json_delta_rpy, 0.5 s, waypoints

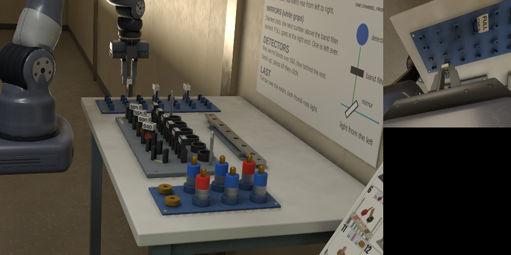R 365 250 95, 1 1 -100, 100 2 1, 15. Base. Camera 37 -1519 505, 28 91 -29, 96 -27 6

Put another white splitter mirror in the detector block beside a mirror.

{"arm": {"position": {"x": -2.4, "y": -80.0, "z": 65.7}, "rotation": {"roll": -0.6, "pitch": 0.2, "yaw": 10.2}, "grip": 0.00}}
